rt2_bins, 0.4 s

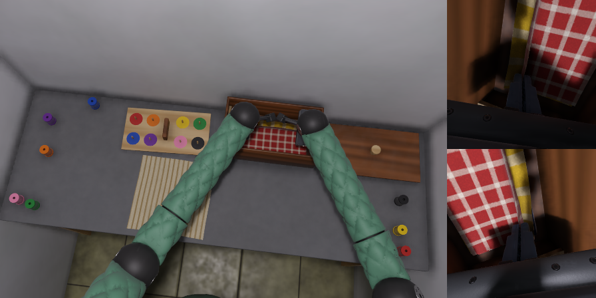R 817 -376 41, 26 -3 -97, 96 -13 26, 2. L 843 -183 39, 26 -3 -97, -96 14 -26, 2. Camera 363 -103 1288, 30 -1 -95, -2 -100 1

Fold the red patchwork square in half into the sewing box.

0 130 128 125 127 121 128 255 131 127 125 127 120 129 243
